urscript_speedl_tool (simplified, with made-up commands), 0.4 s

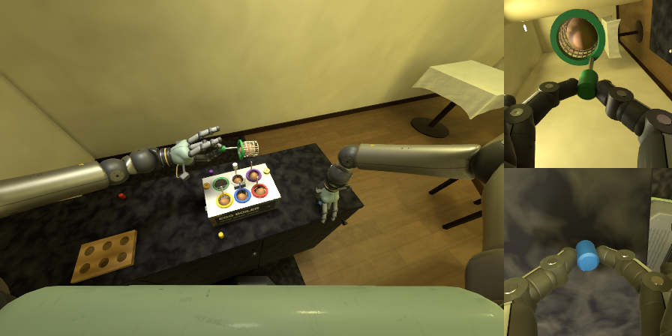R 311 705 350, 2 100 0, 22 0 -98, 13, tips 0 -17 144, 23 78 145, 0 14 147, -23 78 145. L -117 413 407, 96 6 28, -12 97 20, 11, tips 0 15 143, 23 -83 143, 0 -14 146, -23 -77 146. Base. Head 0 52. Camera 1613, 0 79 62, 100 0 0

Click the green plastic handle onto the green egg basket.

right: speedl(in_tool([0.000, 0.000, 0.000, 0.00, 0.00, 0.00]), a=5)
right: rq_move(255)
right: set_thumb([0.000, 0.000, 0.000])
right: set_index([0.000, 0.000, 0.000])
right: set_middle([0.000, 0.000, 0.000])
right: set_ring([0.000, 0.000, 0.000])
left: speedl(in_tool([0.043, 0.022, 0.002, 0.06, -0.07, -1.71]), a=5)
left: rq_move(255)
left: set_thumb([0.000, 0.000, 0.000])
left: set_index([0.000, 0.000, 0.000])
left: set_middle([0.000, 0.000, 0.000])
left: set_ring([0.000, 0.000, 0.000])
set_base([0.000, 0.000, 0.000])
set_head([0.00, 0.00])
